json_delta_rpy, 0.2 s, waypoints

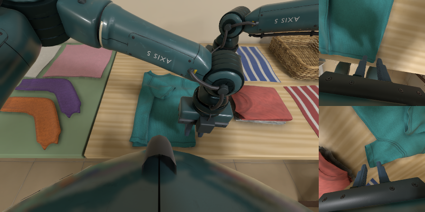R 512 -185 51, 2 4 -100, 52 85 5, 27. L 306 -97 53, 1 5 -100, -8 -100 -5, 27. Base. Head 0 52. Camera 104 0 428, 62 0 -79, 0 -100 0

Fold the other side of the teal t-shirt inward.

{"right": {"position": {"x": 0.0, "y": 0.0, "z": -5.0}}, "left": {"position": {"x": -1.0, "y": 0.0, "z": -5.0}, "rotation": {"roll": 0.0, "pitch": 0.0, "yaw": -0.1}}, "head": {"pan": 0.1, "tilt": 0.0}}
